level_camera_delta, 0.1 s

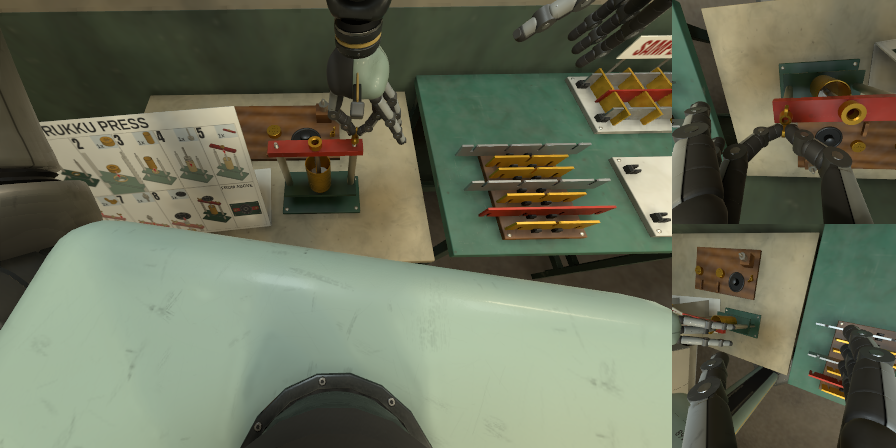R 318 202 362, -36 91 21, 91 29 29, 126, tips 0 -75 145, 23 74 147, 0 74 147, -23 74 147. L 39 339 329, 7 100 0, -99 7 11, 0, tips 0 9 145, 23 -87 141, 0 -7 147, -23 -79 145. Base. Head 9 69. Camera 1347, 0 93 36, 100 0 0

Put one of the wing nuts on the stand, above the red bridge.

R500500500 L500503500500500500501t500489495i500499500m500518491r500500500 B500500500
